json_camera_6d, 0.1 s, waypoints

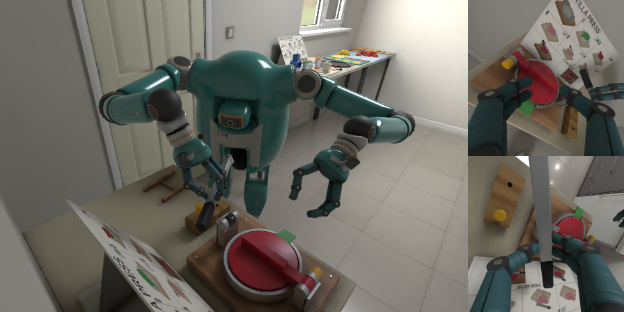R -52 91 648, 40 85 35, 88 -26 -40, 13, tips 0 -16 144, 12 14 146, -12 14 146. L 162 107 609, -64 73 -24, -75 -67 -4, 43, tips 0 30 145, 12 -29 146, -12 -29 147. Base. Camera 579, 4 -86 -51
{"right": {"position": [-0.052, 0.091, 0.648], "rotation": [0.250, -0.467, 0.848, 0.880, -0.256, -0.400], "gripper": 0.013, "thumb": [0.000, -0.016, 0.144], "index": [0.012, 0.014, 0.146], "middle": [-0.012, 0.014, 0.146]}, "left": {"position": [0.162, 0.107, 0.609], "rotation": [0.190, -0.152, -0.970, -0.746, -0.665, -0.042], "gripper": 0.043, "thumb": [0.000, 0.030, 0.145], "index": [0.012, -0.029, 0.146], "middle": [-0.012, -0.029, 0.147]}, "base": [0.000, 0.000, 0.000]}

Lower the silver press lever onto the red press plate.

{"right": {"position": [0.009, 0.086, 0.617], "rotation": [0.035, -0.466, 0.884, 0.799, -0.519, -0.304], "gripper": 0.000, "thumb": [0.000, 0.013, 0.127], "index": [0.012, -0.011, 0.134], "middle": [-0.012, -0.011, 0.134]}, "left": {"position": [0.129, 0.064, 0.620], "rotation": [0.235, 0.143, -0.962, -0.718, -0.641, -0.271], "gripper": 0.043, "thumb": [0.000, 0.031, 0.145], "index": [0.012, -0.030, 0.146], "middle": [-0.012, -0.030, 0.147]}, "base": [0.000, 0.000, -0.001]}
